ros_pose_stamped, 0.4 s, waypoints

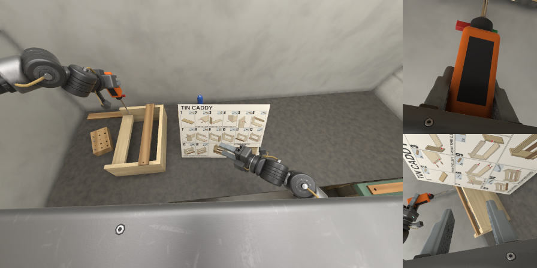R 391 -106 193, 60 72 -34, -22 -26 -94, 44. L 663 372 331, 76 7 -65, -9 100 0, 42. Base. Camera 120 -2 764, 53 -2 -85, -3 -100 0
right_pose: {position: {x: 0.3909, y: -0.1061, z: 0.1934}, orientation: {x: -0.769, y: 0.282, z: -0.195, w: 0.540}}
right_gripper: {position: 0.0443}
left_pose: {position: {x: 0.6630, y: 0.3723, z: 0.3307}, orientation: {x: -0.038, y: 0.907, z: 0.019, w: 0.420}}
left_gripper: {position: 0.0417}
base: {forward: 0.0000, left: 0.0000, turn_left: 0.000}

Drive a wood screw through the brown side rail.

right_pose: {position: {x: 0.3904, y: -0.1063, z: 0.1937}, orientation: {x: -0.768, y: 0.281, z: -0.195, w: 0.541}}
left_pose: {position: {x: 0.7195, y: 0.2838, z: 0.3579}, orientation: {x: 0.062, y: 0.904, z: -0.028, w: 0.421}}
left_gripper: {position: 0.0318}
